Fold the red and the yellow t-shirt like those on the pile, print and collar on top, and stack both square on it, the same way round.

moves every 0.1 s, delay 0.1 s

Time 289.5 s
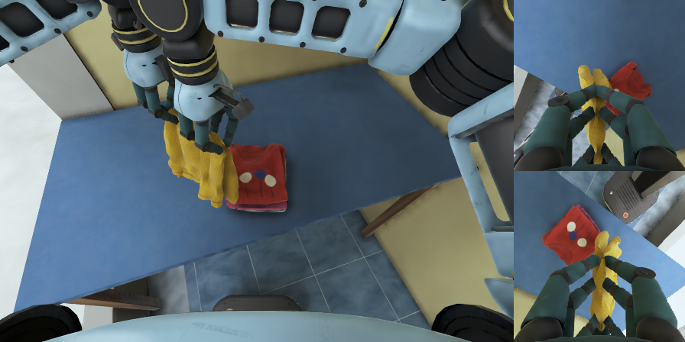C556 R480574318503600503437504422003t520494631i519512631m481510631r481491632e553527302 L456574337502600503563497578000t518502630i519493631m481488631r481506631e397537290 E500556

R504499503500498500500 L503499502500498499500
R507499507501497500500 L505499505501497499500
R510500513501495500500 L507499509501495499500
R513500517502494499500 L509500511502494499500
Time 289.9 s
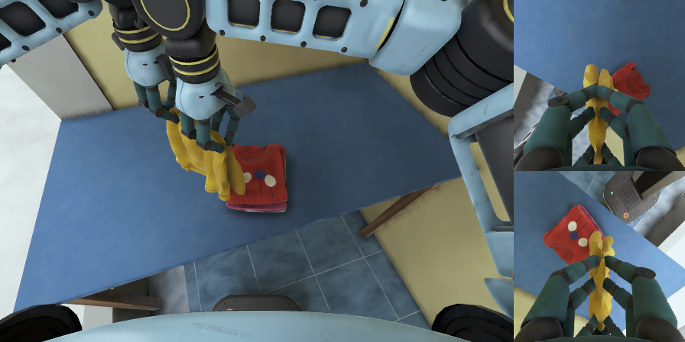C556 R481574319503600503438504421002t520494631i519512631m481510631r481491632e554527301 L457574338502600503562496578000t518502630i519493631m481488631r481506631e398537290 E500556

R514500519502494499500 L510500513502493499500
R515500520503493499500 L510500514503493498500
R516500522503492499500 L511500515503492498500
R517500524503491498500 L511500516503491498500
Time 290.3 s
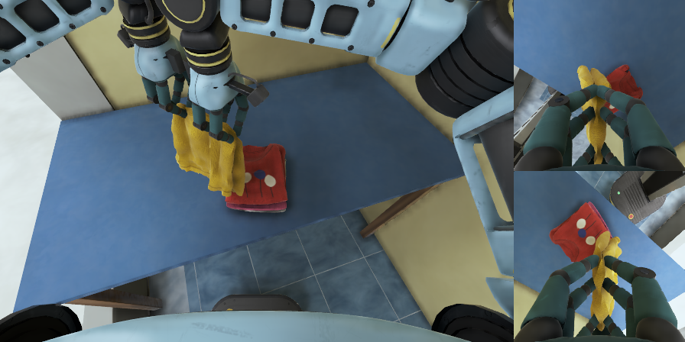C556 R484574326503600505444506417002t520494631i519512631m481510631r481491632e556528302 L460574343503600505556494583000t518502630i519493631m481488631r481506631e401537292 E500556

R518500526503491498500 L513501518503491498500
R518501528503491498500 L513501519504491498500
R519501529504490498500 L514501520504490499500
R520501529504490498500e506500500 L514500520504490499500
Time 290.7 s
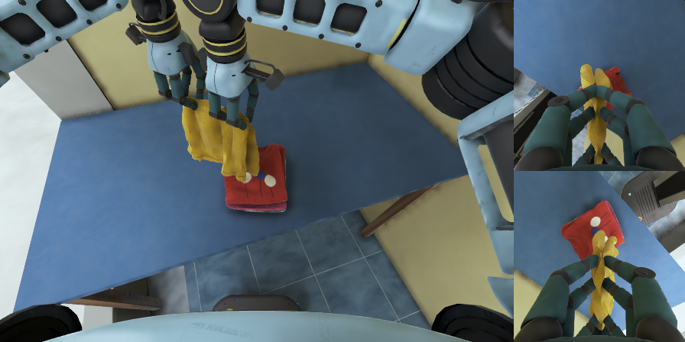C556 R490575334505600508453510412002t520494631i519512631m481510631r481491632e558529302 L463575349505600508547490588000t518502630i519493631m481488631r481506631e405537294 E500556

R520500530504489498500e506500500 L515500520504489499500
R520500530504489499500e506500500 L515500520504490498500
R520500531504489499500 L516500521504489498500
R519501531504490499500 L516500521504489498500
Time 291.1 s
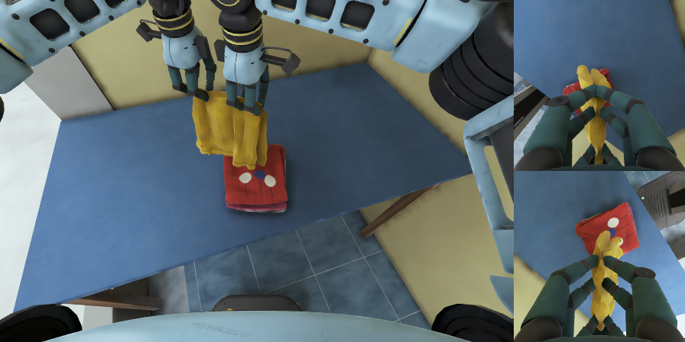C556 R496575345505599513464514408002t520494631i519512631m481510631r481491632e560529302 L468575356505599513537486592000t518502630i519493631m481488631r481506631e411536297 E500556

R519500531505490499500 L516500521505489499500
R519500531505490499500 L515500520505490499500
R518500530505490499500 L515500519505490499500
R518500529504490499500 L515500518504490499500
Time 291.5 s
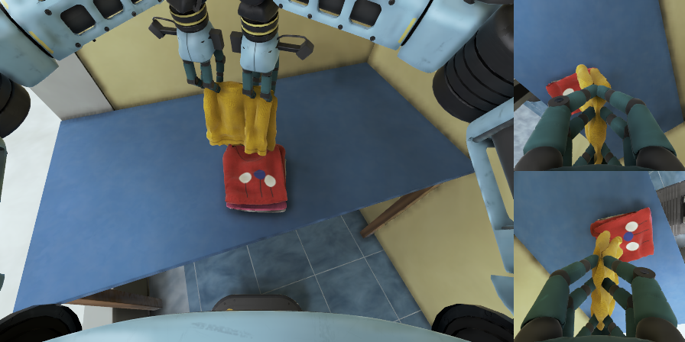C556 R502575356504598518475518405002t520493631i519512631m481510631r481491632e562530302 L473575364505598518525482595000t518502630i519493631m481488631r481506631e417536300 E500556

R517500528504490499500 L515501518504490500500
R516501527504491499500m500460469 L514501517504491500500
R515501525504491499500 L513500516504492500500
R514500523504492500500 L512499515504492499500
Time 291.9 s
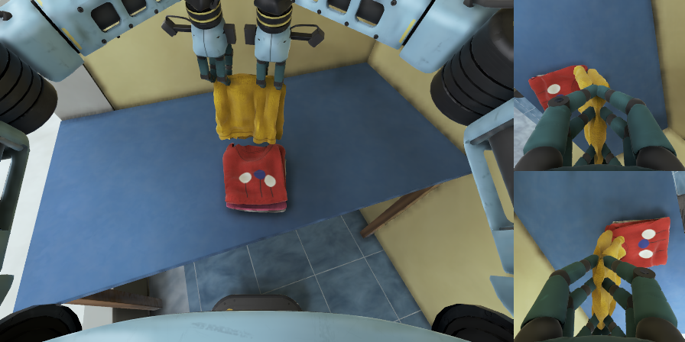C556 R508576366503598522486522403002t520493631i519511631m481510631r481491632e562532302 L478576370503598522514478597000t518502630i519493631m481488631r481506631e425535302 E500556

R512499521504493500500 L511499513503493499500
R511499519503493500500 L511500512503493500500
R510500517503494500500 L510500510503494500500
R509500514502495500500 L508500509503495500500
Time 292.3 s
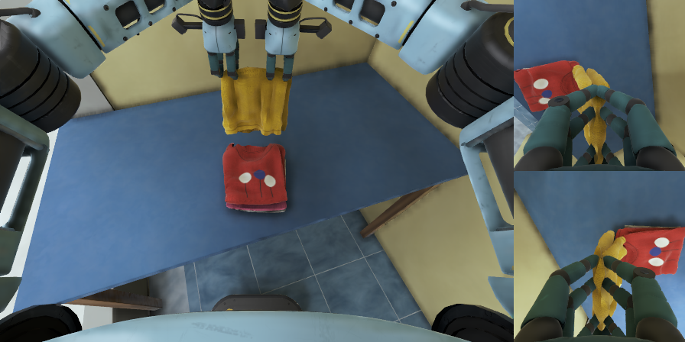C556 R512576374501597525494525403002t520493631i519511631m481510631r481491632e562533303 L481576375502597525506475597000t518502630i519493631m481488631r481506631e432535303 E500556

R506500509502496500500 L505500506502496500500
hold
hold
hold
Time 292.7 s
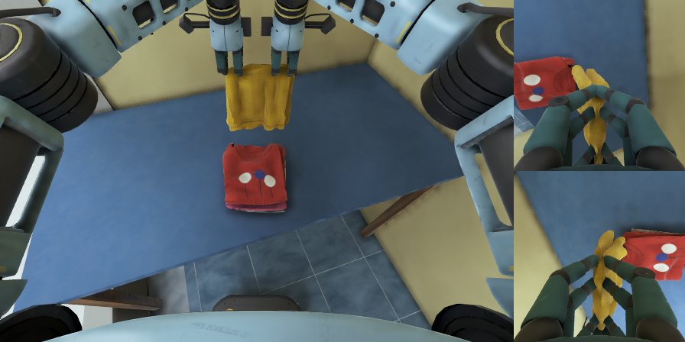C556 R514576378500596527499527404002t520493631i519511631m481510631r481491632e561534303 L484576378500596527501473596000t518502630i519493631m481488631r481506631e437535303 E500556

hold
L500499498
hold
R499499498 L499499498
